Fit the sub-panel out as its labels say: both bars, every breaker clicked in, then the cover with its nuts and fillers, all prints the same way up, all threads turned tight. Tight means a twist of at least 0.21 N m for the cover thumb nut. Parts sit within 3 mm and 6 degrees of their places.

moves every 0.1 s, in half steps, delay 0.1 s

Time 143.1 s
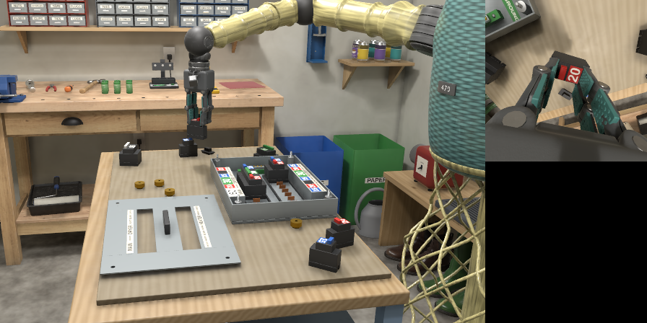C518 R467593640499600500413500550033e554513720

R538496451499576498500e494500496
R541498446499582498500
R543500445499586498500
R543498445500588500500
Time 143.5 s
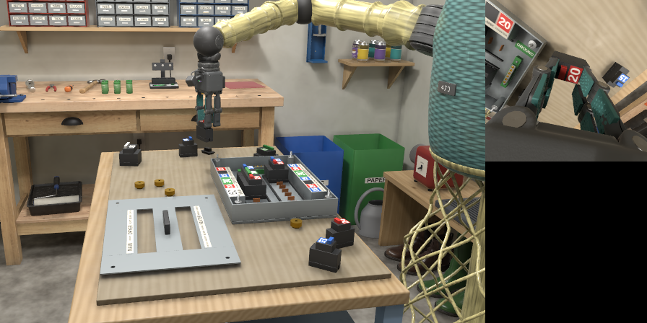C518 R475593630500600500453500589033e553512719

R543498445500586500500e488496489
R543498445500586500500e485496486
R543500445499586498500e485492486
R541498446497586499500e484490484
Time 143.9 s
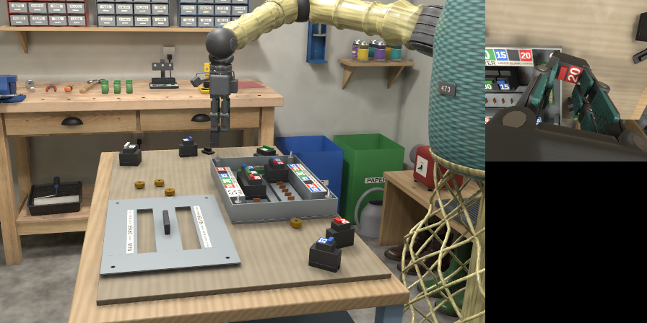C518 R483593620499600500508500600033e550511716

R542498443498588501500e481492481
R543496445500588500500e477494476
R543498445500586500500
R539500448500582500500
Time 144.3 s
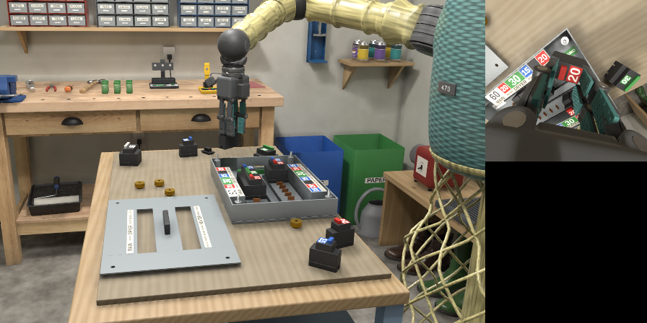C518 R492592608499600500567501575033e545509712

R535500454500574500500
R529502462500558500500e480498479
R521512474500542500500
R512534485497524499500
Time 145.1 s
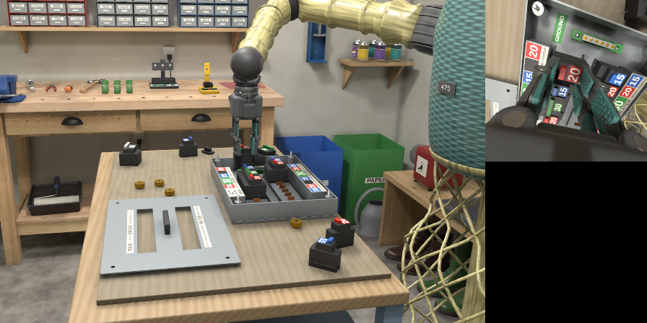C518 R501605596500600500598500518033e538509704

R502522499
R500506500
hold
hold
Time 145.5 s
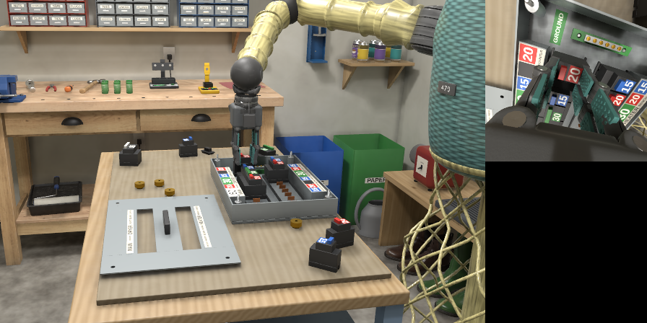C518 R501610596499600500598501518033e537512703

R499500498
R499502498
R501506497
R501508497
R500510500
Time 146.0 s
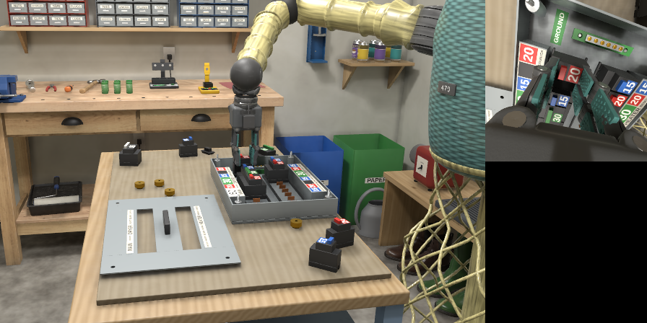C518 R501611596499600500598500518033e536512703

R500512500
R502510499
R502508499
hold
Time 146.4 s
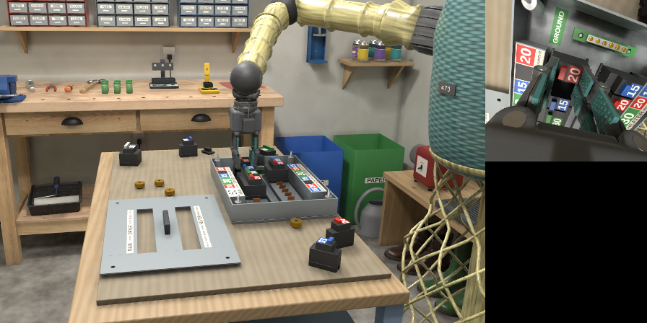C518 R501613596500600500598500518033e536513702

hold
R500508500
R500512500
R502516499
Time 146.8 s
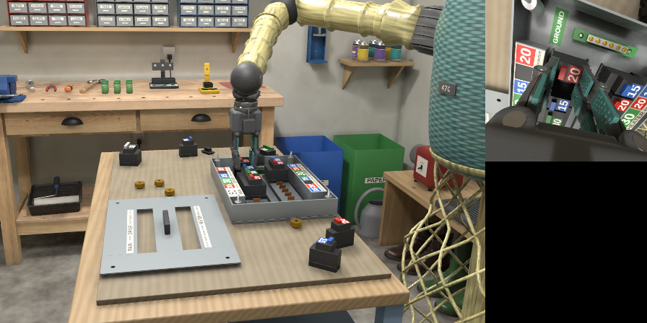C518 R501614596499600500598500518033e536513702

R502522499
R500524500
R500528500
hold
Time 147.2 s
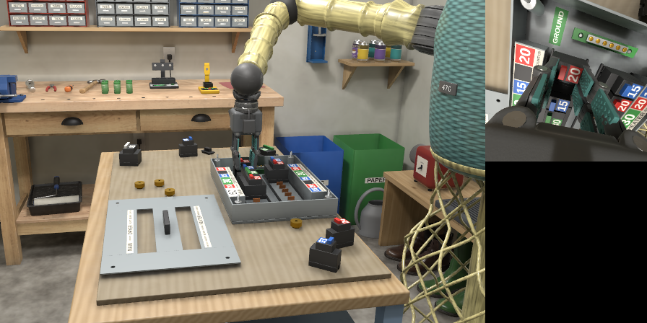C518 R501614596499600501598501518033e535512702

R500526500
R500514500
R500500500
R500496500
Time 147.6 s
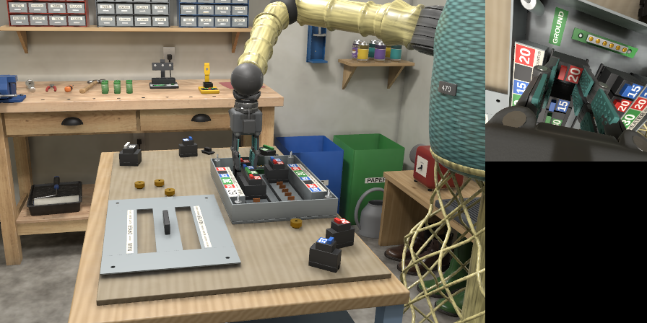C518 R501614596499600501598501518033e535512701

hold
hold
R502498499500500500500
hold
hold
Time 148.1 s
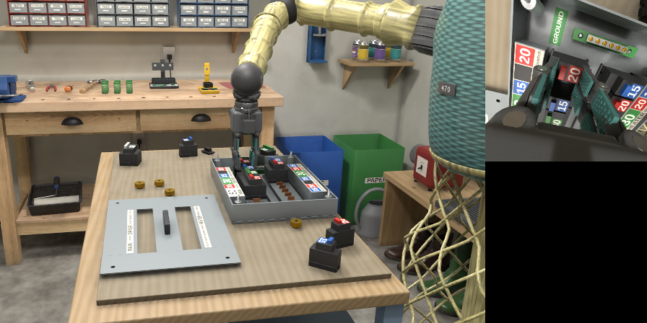C518 R501614596499600501598501518033e535512702

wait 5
R502498499500500500515
hold
hold
hold
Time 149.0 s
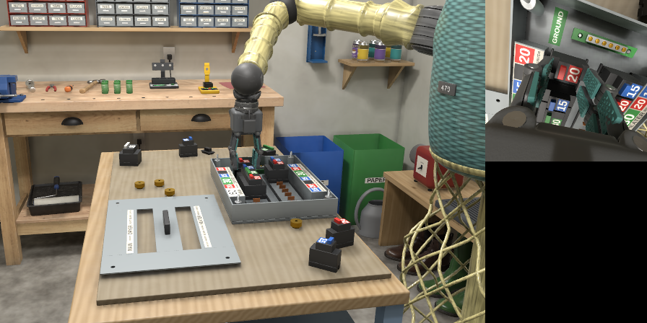C518 R501614596499600501598501518048e535512702

hold
R499492498
R498480501497500499500
R501464504
R506454511500496500500
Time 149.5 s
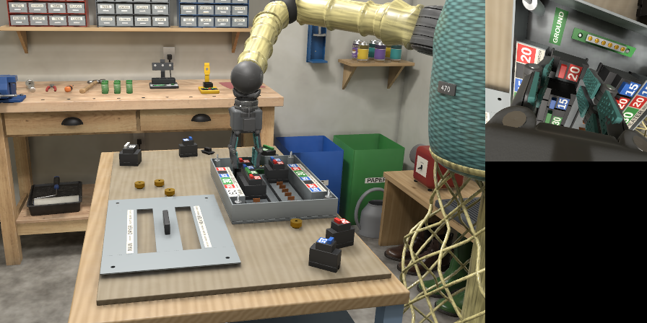C518 R501612596499600500598501518048e536511702

R513460525500490500500
R519474544500486500500
R531488572500480500500e564520565
R537496591500474500500e585532581
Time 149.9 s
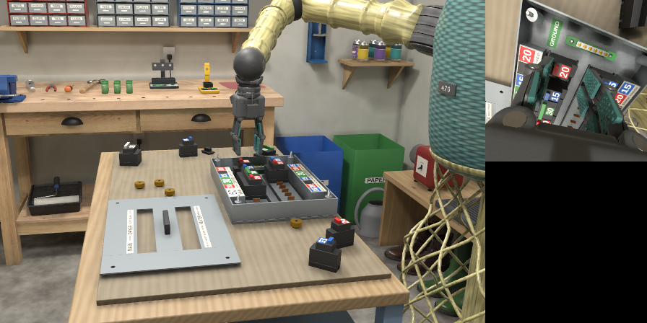C518 R502604600499600500597501523048e543509709

R543500601500468500500e601540586
R544500603502468499500
R541500596502470499500
R535500583502474499500
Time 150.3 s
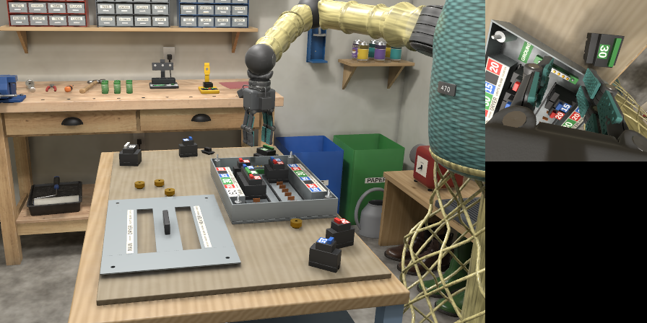C518 R512604623499600499589501545048e564517728

R527506560502482499500
R515514539502488499500
R508518518
R504516507501496497500
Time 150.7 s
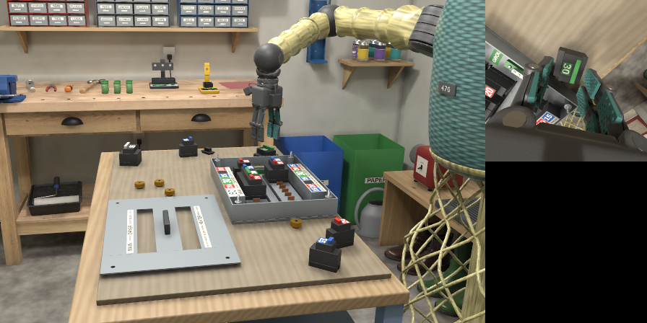C518 R518605637499600500582501558048e580524737

R503508501
R500502500500500500500
hold
hold
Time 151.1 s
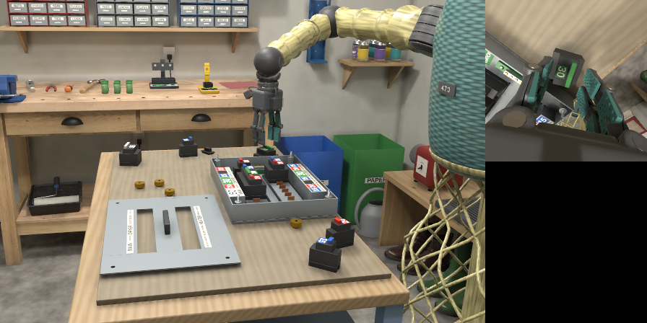C518 R518607638500600500581500559048e581525737

R499502498
R499506498
R501518497500498500500
R501528497
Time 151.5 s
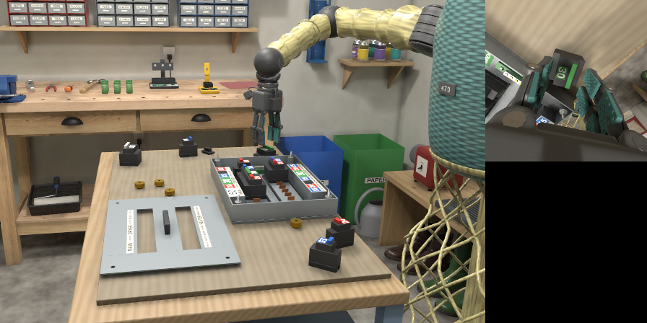C518 R518608638500600500581500559048e581525737

R501532497501498502500
R501530497
R501522497
R500510500
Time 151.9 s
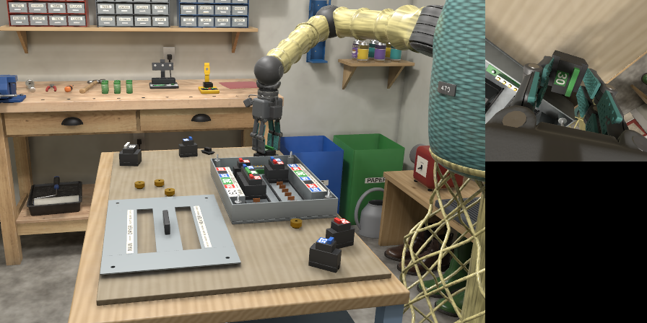C518 R518615638499600500580500560048e579525736

R500502500
hold
R501500497500500500478
hold
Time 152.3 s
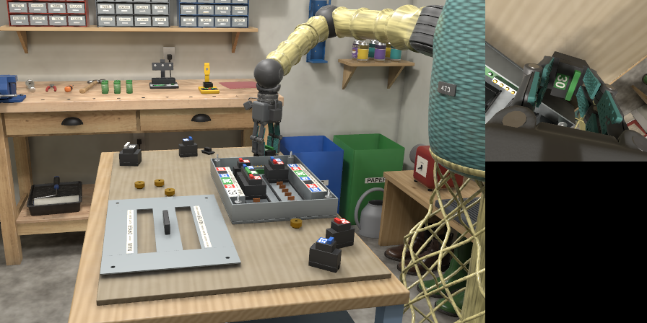C518 R518616638499600500580501560048e579525736

hold
hold
hold
R500494500
R500486500500500500490
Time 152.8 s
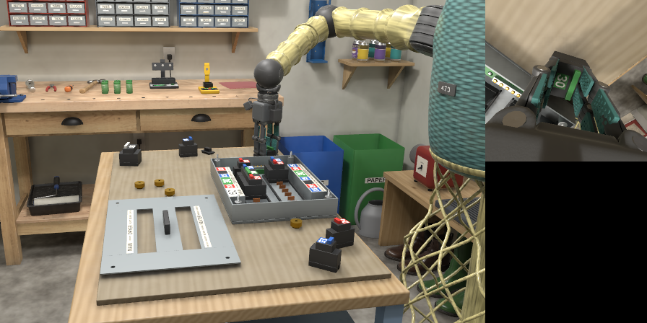C518 R518616638499600500580500560034e578525736

R502470499
R501454497
R501444497
R499446498
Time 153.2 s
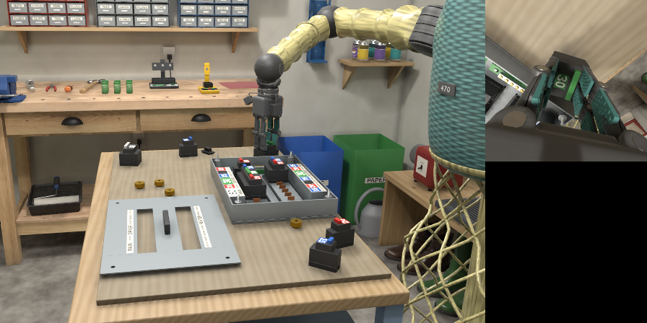C518 R518610638499600500580501560034e580525737

R499464498
R499480498
hold
R502496499
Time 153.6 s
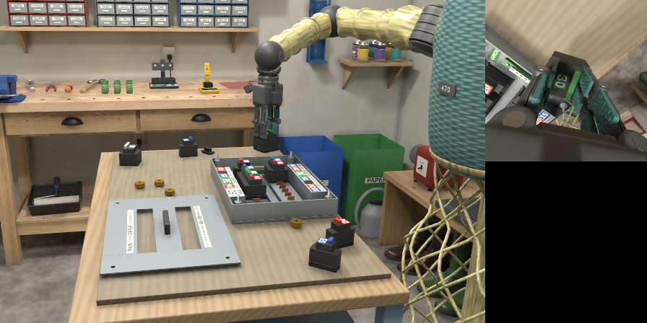C518 R518602638499600500580501560034e582525738

hold
hold
R501492497
R501482497
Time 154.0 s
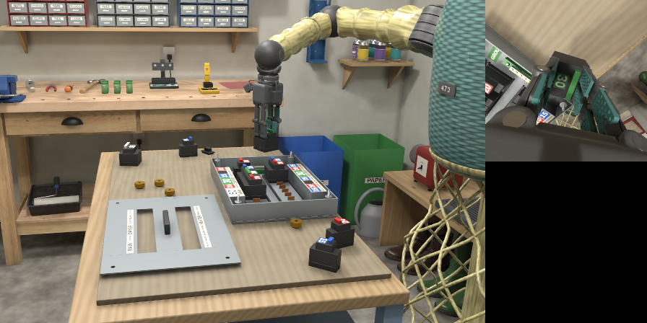C518 R518602638499600500580500560034e582525738

R501466496502496499500
R501454491502488499500
R502458482500474500500
R505472471500460500500
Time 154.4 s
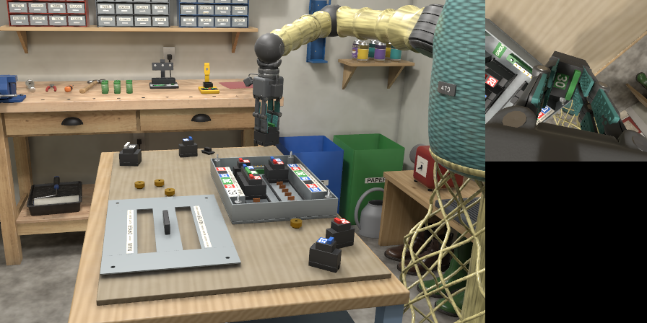C518 R518596637500600501577500563034e582524738

R505486460500444500500
R507494451500430500500
R509498446500424500500
R510498444500420500500e450480473
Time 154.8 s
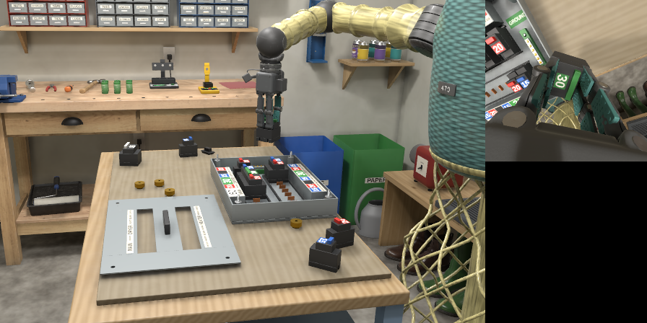C518 R519592629500600500547500589034e575520734

R509498446500418500500
R509500446498418501500
R508498444498418501500
R510498444500420500500
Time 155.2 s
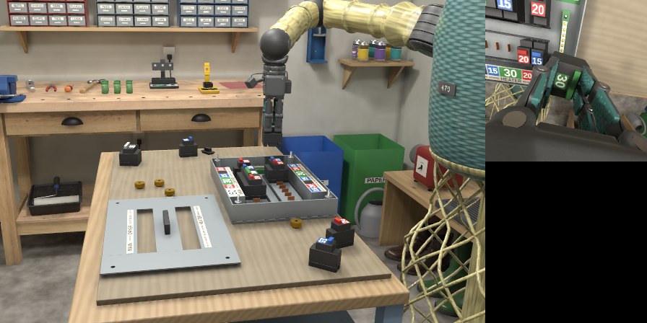C518 R521593619499600500495499600034e564515728

R510496444500418500500
R508498444499418498500e450482460
R509498446499418498500e452486459
R509498446498420501500e455482456
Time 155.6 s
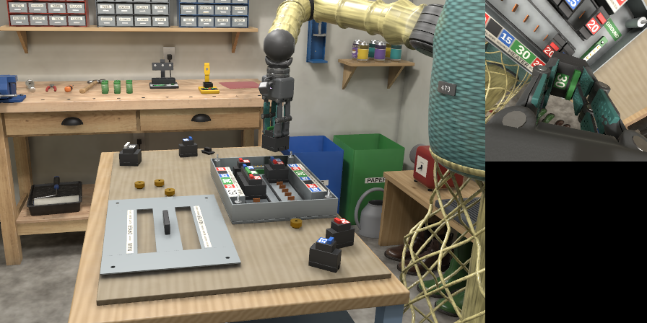C518 R523592607499600500438500579034e553509719

R508496444498420501500e455482456
R511496446500420500500
R510498448500426500500
R507502458498436501500
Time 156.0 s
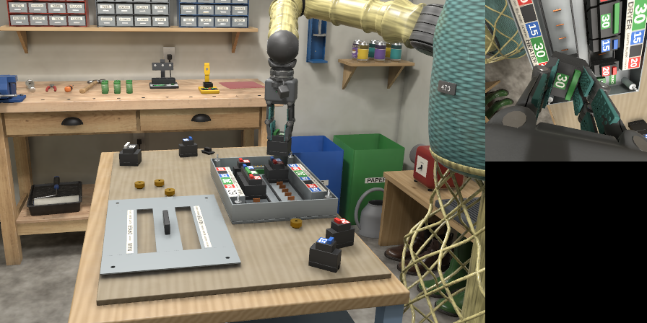C518 R525592594500600500402500522034e543505709

R506506468498450501500e477498470
R506516479500468500500
R502538489500482500500
R500556494
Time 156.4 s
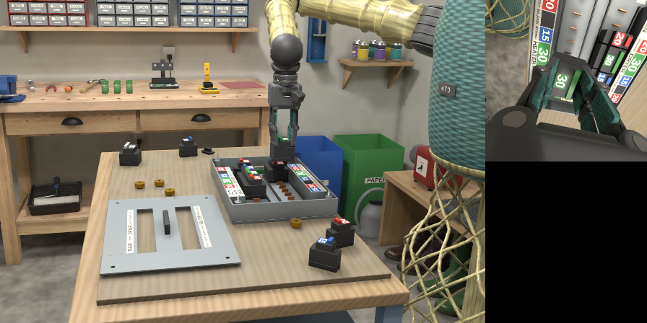C518 R526594587500600500401500487034e537504701

R501564497e485528493
R502558499500500500500e487530492
R503540501
R502522499
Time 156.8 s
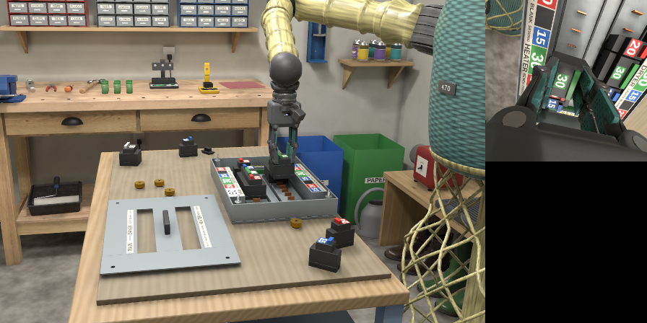C518 R526606586500600500402500481034e533509698

hold
hold
hold
R500498500
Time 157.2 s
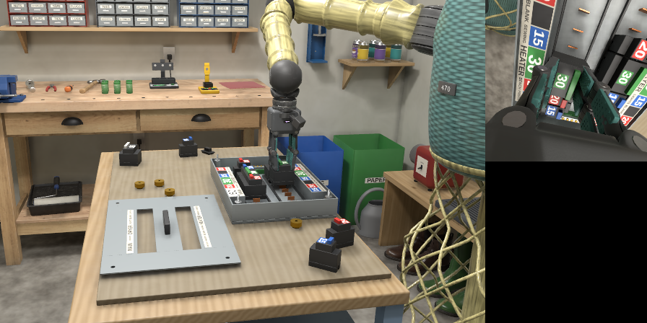C518 R526610586500600500402500481034e533510698

R501500502
R500504500
R500510500
R500512500
R500510500
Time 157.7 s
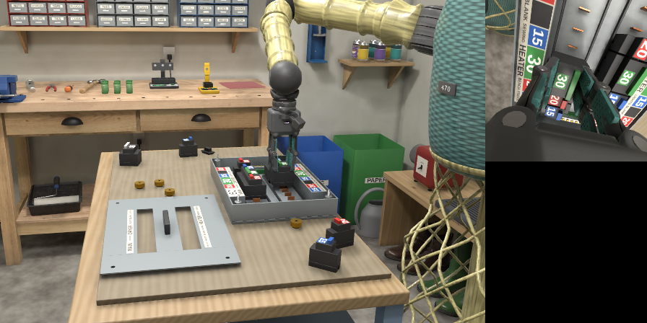C518 R526612586500600500402500481034e532511698

R502508499
R502506499
hold
R499502498
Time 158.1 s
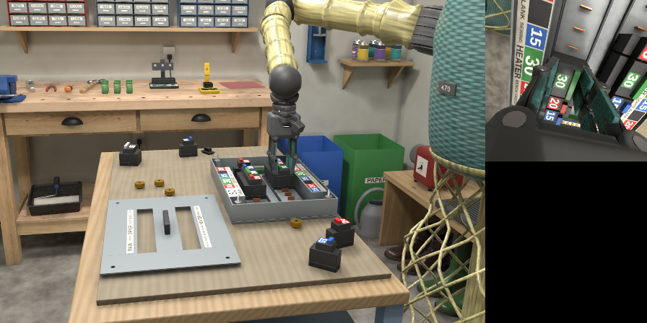C518 R526614586500600500402500481034e532511697

hold
hold
R502506499
R502510499
R502514499
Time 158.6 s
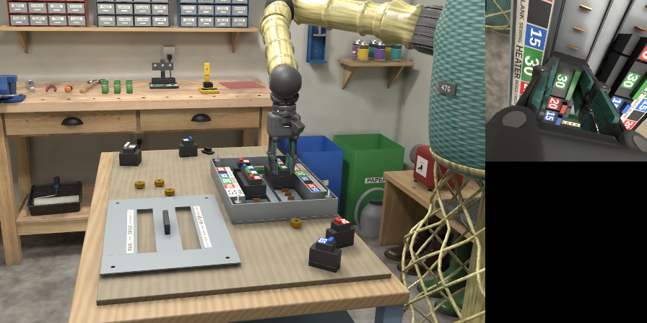C518 R526614586500600500402500481034e532511697

R500520500
R500524500
R500528500
hold
